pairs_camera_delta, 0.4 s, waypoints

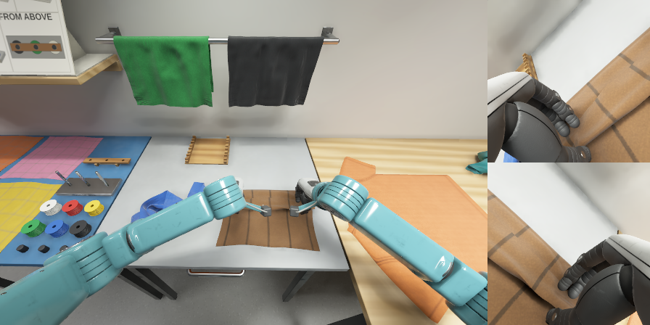R 176 129 578, 0 70 72, 1 -72 70, 25, tips 15 27 125, 21 66 125, 4 67 125. L -21 128 579, 0 70 72, -1 72 -70, 24, tips 15 -27 124, 21 -66 125, 4 -66 125. Base. Head 0 45. Camera 1290, 0 -71 -71

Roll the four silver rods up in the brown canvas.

R: position x=+0 y=-15 z=+16 rotation rx=-0.1 ry=+0.0 rz=+0.0 thumb thumb_x=+0 thumb_y=+0 thumb_z=-1 index index_x=+0 index_y=+1 index_z=+0 middle middle_x=+0 middle_y=+0 middle_z=+1 | L: position x=+0 y=-14 z=+15 rotation rx=-0.1 ry=+0.0 rz=+0.0 grip=+1 thumb thumb_x=+0 thumb_y=+0 thumb_z=+0 index index_x=+0 index_y=+0 index_z=+0 middle middle_x=+0 middle_y=-1 middle_z=+0 | head pan=+0.1 tilt=+0.0
